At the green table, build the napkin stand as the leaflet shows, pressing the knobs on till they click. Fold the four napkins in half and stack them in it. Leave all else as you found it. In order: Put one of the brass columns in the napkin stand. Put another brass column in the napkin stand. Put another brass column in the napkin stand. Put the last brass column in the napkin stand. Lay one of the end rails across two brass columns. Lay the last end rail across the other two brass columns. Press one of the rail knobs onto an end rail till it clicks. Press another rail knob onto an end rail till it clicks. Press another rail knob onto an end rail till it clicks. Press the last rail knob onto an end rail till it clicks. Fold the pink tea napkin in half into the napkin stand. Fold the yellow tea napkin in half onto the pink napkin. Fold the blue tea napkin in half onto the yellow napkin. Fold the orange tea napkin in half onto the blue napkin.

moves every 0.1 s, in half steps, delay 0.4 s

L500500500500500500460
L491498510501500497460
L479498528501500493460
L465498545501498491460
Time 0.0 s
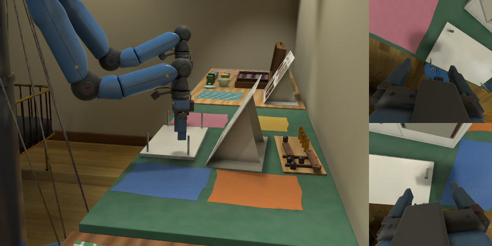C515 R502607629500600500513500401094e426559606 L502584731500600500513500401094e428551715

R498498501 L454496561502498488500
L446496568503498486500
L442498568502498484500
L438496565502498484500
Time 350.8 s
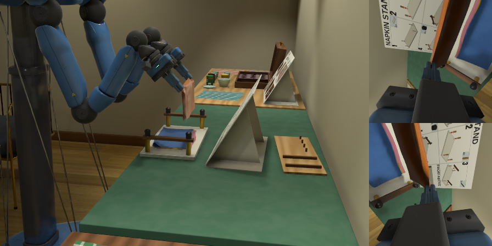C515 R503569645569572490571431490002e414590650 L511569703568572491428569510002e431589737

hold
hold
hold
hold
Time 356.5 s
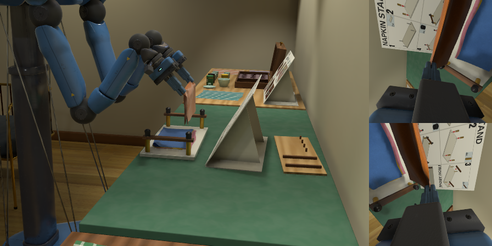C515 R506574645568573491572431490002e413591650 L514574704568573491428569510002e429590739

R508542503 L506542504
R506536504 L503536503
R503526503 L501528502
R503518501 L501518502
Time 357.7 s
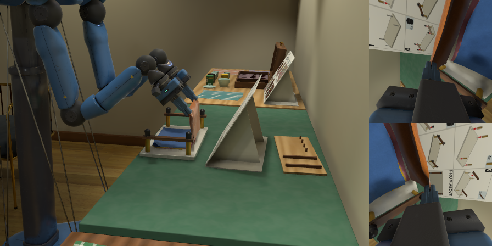C515 R510591647568573492573432491002e404593650 L517591705568573492427568509002e421593744

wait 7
R496502500 L496504500
R491506499500502500500 L492508501499502498500
R487510499 L487510501
R483514501499500498500 L485512500
R481516501 L480516500
R479518502501500497500 L479518502499500498500
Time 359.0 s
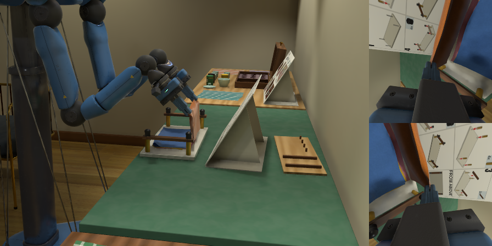C515 R510592647568573492573432491002e403593650 L517592705568573492427568509002e420593745

R479520502501500497500 L479518502
R479520502498500496500 L479518502498500496500
R479518502498500496500 L479518502
R479516502 L477518503501500497500
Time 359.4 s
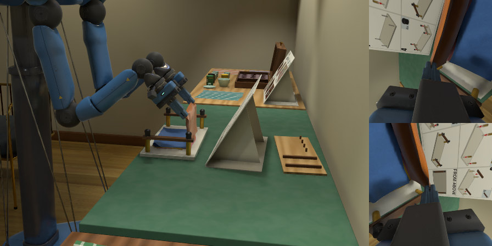C515 R506595647568572491572431491002e397595650 L513595705568573491428569509002e415594748

R481514501501500497500 L479516502501500497500
R483514501500500496500 L484514503498500496500
R487510501 L489510500
R492506501 L492506501
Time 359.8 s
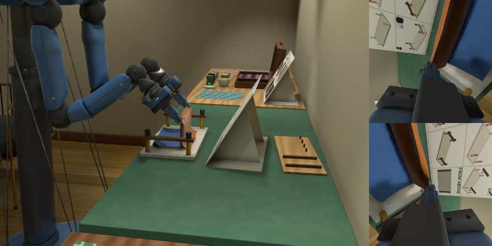C515 R501599648570571491570429491002e389595650 L509599706570571491429570509002e409595752

R494504502 L496502502
hold
hold
hold
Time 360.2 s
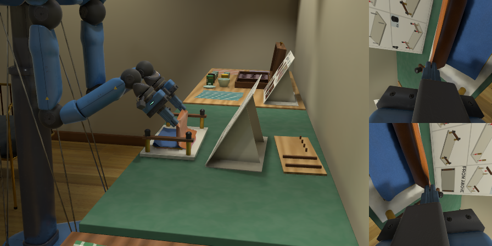C515 R498602648571569491569428491002e384595649 L505602706571570490431572509002e405595754

hold
R496502500 L494502500501498497500
R489506500499500498500 L487506501
R484508503 L482510503501500497500
R477512503499500498500 L477512503
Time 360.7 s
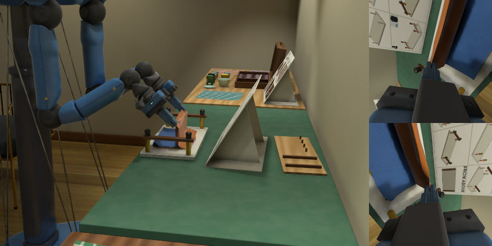C515 R498602648571570491569428491002e383595649 L505602706571570490431572509002e405595755

R474516505498500496500 L475516502499500498500
R474518505 L473518503498500496500
R473520503501500497500 L471520504
R473520503501500497500 L474520505501500497500
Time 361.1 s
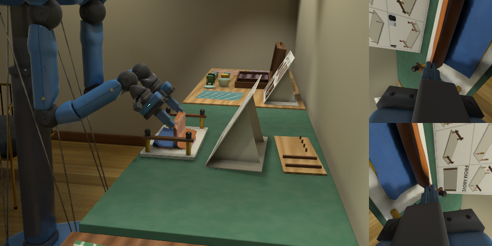C515 R494604648572569491568427491002e379595649 L501605707572569491432573509002e401595757

R474520505498500496500 L476520504500500496500
R476522504498500496500 L474522505
R476524504 L475524502499500498500
R475522502501500497500 L477522501498500496500
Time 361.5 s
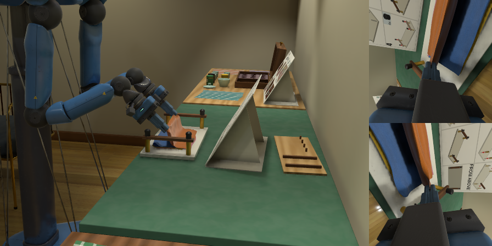C515 R488609649573567491567426492002e369594648 L495609708574567491434574508002e395595763

R479520502500500496500 L479522502
R483518501 L482518503
R487514501 L486514504501500497500
R492512501 L492510501
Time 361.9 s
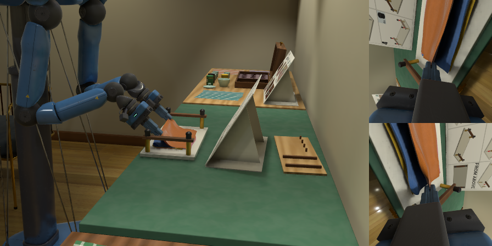C515 R483614650575566491565424492002e361593647 L490614708575565491435576508002e390593769

R496506502
hold
L500500500
hold
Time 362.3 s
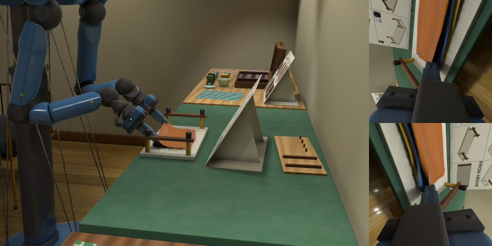C515 R480617650576565490564424492002e357591646 L487617709576564491437577508002e388593772

hold
hold
R500500500499500498514 L500500500500500500514
hold
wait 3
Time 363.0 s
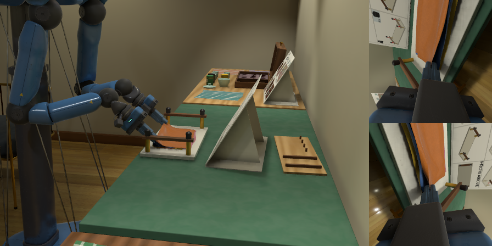C515 R480617650576564490564423492002e357591646 L487618709576564491436577508002e388593772

hold
R498498501 L498498501
R492496501 L492494501498500501500
R486490502 L486490502
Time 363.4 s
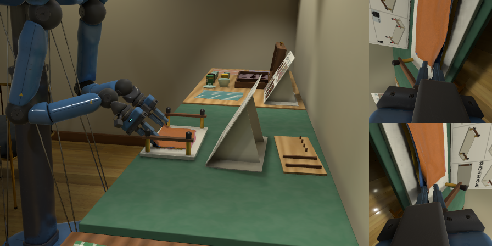C515 R480617650576564490564423492016e356591646 L487618709576564491437577508016e388593772

R477482503 L479482502
R473474503 L475474502
R476466504501500502500 L477464503501502502500
R482456503502500504500 L484456503500502504500
R490454502500502506500 L494454500501502508500
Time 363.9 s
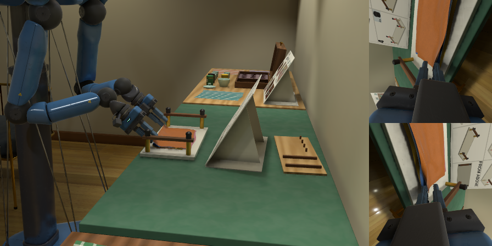C515 R477616651576564490564423492016e354590645 L484616709576564491436577507016e387592774

R496454502501502508540 L500454500501502508540
R503454501502502510540 L506454500501502508540
R506456500500502511540 L508454499502502510540
R508460499499502509540 L511460500502500510540
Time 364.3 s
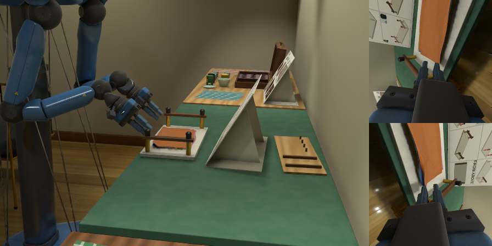C515 R472608651575566490565424492016e353590644 L480608710574566490435575508016e388592774

R508466499501502508540 L513468499501500508540
R508476499500500506540 L513476499500500506540
R506484500502500504532 L508484499500500504539
R504492500 L504490500501500502500
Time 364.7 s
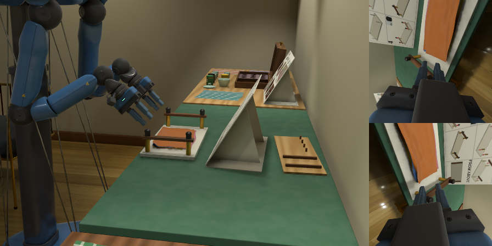C515 R473597652570571490570429490040e363593646 L481597710569571490429570510033e394594766

hold
hold
hold
hold
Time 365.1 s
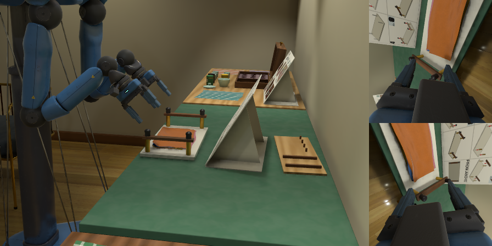C515 R475593651567574490573432489094e370594647 L484593709566574490426567511085e398595761

hold
R500496500 L500496500
R498486501e503486501 L500486500e500486500
R500470500e502470499 L500472500e498470501
R500458500e504460500 L498460501e500460500
R498450501e510462502 L498450501e505460496
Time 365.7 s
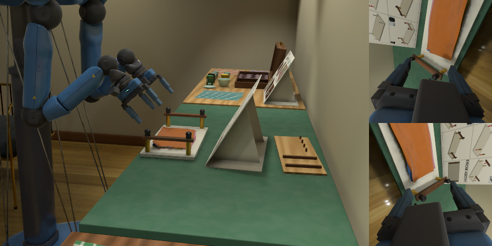C515 R475593651567574490573432489094e370594647 L484593709566574490427567511094e398595761

R500454500e507462501 L500454500e505462496
R500462500e503462501 L500462500e502462499
R500464500e503462501 L500462500e500462500
R500462500e503462501 L500462500e500462500
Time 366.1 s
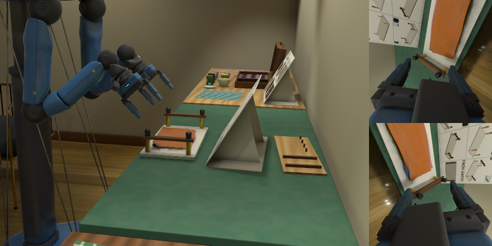C515 R475585651567574490573432489094e371587647 L483585709566574490427567511094e399588760

R500462500e503462501 L500462500e500462500
R499464498e500462500 L500464500e498462501
R500464500e500462500 L500464500e498462501
R500464500e500462500 L500464500e498462501
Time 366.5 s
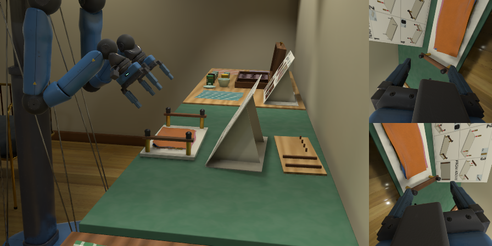C515 R475576652567574490573432489094e371579647 L483576709566574490427567511094e399579760

R500464500e500462500 L500464500e498462501
R498470501e496460500 L500470500e495460504
R498484501e493470499 L500484500e492470508
Re496488500 Le495488504
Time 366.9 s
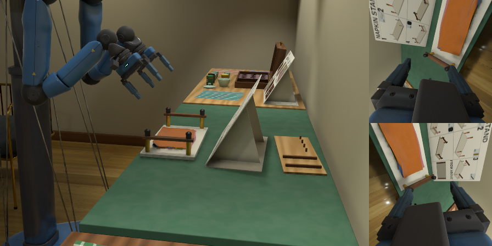C515 R475568651567574490573432489094e371570647 L483568709566574490427567511094e399571760

hold
hold
hold
hold
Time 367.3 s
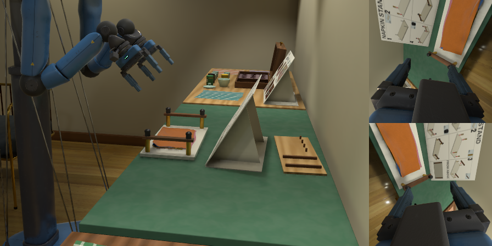C515 R475563652567574490573432489094e370564647 L483563709566574490427567511094e398565761

hold
hold
hold
hold
